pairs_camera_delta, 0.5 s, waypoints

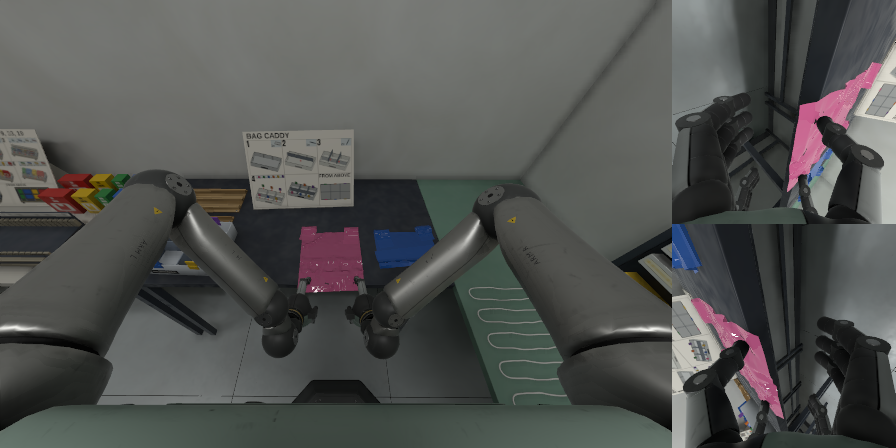R 67 231 721, -14 -9 99, 0 100 9, 79, tips 0 -52 145, 23 45 147, 0 45 147, -23 45 147. L -90 229 719, 13 -8 99, 0 -100 -8, 76, tips 0 49 145, 23 -45 146, 0 -45 147, -23 -45 147. Base. Head 0 49. Camera 1432, 0 -66 -75

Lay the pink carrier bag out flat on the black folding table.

R: position x=+4 y=-34 z=+6 rotation rx=-1.6 ry=+0.0 rz=-0.4 grip=-18 thumb thumb_x=+0 thumb_y=+2 thumb_z=+0 index index_x=+0 index_y=-17 index_z=+0 middle middle_x=+0 middle_y=-17 middle_z=+0 ring ring_x=+0 ring_y=-17 ring_z=+0 | L: position x=+2 y=-38 z=+6 rotation rx=-0.7 ry=-0.1 rz=+0.1 grip=-16 thumb thumb_x=+0 thumb_y=-1 thumb_z=+0 index index_x=+0 index_y=+18 index_z=+0 middle middle_x=+0 middle_y=+17 middle_z=-1 ring ring_x=+0 ring_y=+17 ring_z=-1 | base forward=+0 left=+0 turn_left=+0.0 | head pan=+0.3 tilt=+0.1
